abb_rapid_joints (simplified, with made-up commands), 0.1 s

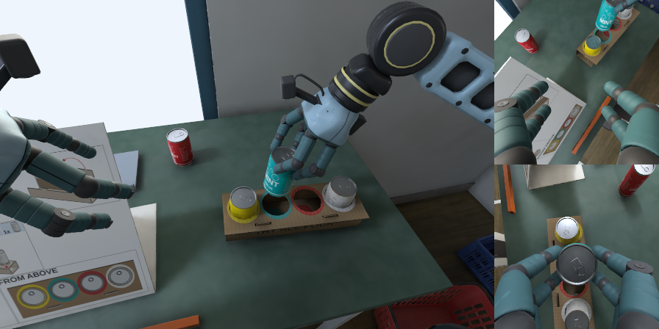R joints 77 64 -55 124 108 -86 71, 395 -142 171, 9 46 -88, 98 -17 0, 36, tips 19 -25 130, 19 27 131, -19 25 131, -19 -25 131. L joints 109 66 -63 136 -63 85 -67, 328 119 259, 29 -41 -87, -82 -58 0, 70, tips 19 42 131, 19 -44 131, -19 -44 131, -19 43 131. Torso joints 623. Base. Head -12 48. Camera 130 -16 472, 66 -14 -74, -21 -98 0
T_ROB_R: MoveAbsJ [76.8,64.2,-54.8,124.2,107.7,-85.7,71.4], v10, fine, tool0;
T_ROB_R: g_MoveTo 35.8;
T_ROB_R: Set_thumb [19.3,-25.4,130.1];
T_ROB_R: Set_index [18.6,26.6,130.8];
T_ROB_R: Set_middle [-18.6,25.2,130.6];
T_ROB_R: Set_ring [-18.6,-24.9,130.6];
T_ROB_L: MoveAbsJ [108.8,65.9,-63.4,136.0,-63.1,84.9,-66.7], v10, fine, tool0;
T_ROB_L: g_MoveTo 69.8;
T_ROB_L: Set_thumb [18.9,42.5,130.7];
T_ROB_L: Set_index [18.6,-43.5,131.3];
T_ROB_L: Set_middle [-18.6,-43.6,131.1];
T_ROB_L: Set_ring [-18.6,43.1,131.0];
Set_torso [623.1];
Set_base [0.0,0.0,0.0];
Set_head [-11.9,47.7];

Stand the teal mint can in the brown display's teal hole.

T_ROB_R: MoveAbsJ [72.9,65.3,-55.8,126.3,107.4,-83.1,65.9], v200, fine, tool0;
T_ROB_R: g_MoveTo 21.3;
T_ROB_R: Set_thumb [18.8,-5.9,123.4];
T_ROB_R: Set_index [18.6,-6.3,116.8];
T_ROB_R: Set_middle [-18.6,-5.5,117.6];
T_ROB_R: Set_ring [-18.6,5.8,117.7];
T_ROB_L: MoveAbsJ [108.8,65.9,-63.4,136.1,-63.1,84.9,-66.7], v10, fine, tool0;
T_ROB_L: Set_thumb [18.9,42.0,130.7];
T_ROB_L: Set_index [18.6,-43.2,131.3];
T_ROB_L: Set_middle [-18.6,-43.2,131.1];
T_ROB_L: Set_ring [-18.6,42.8,131.0];
Set_head [-11.8,47.7];
